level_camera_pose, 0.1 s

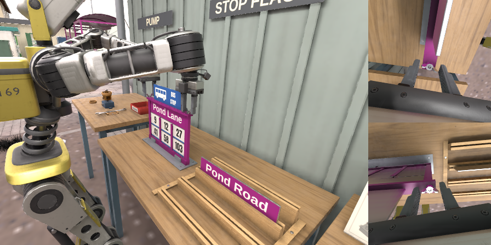R 24 227 760, 0 100 0, 71 0 -70, 41. L -182 226 1035, 0 100 0, -84 0 -54, 41. Base. Camera 493, 1 35 94, 100 -3 0
R506557440500600500571500430041 L455557509500600500416500446041 B500500500

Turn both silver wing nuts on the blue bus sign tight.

R506557440500600500595500467041 L455556509500600500447500416041
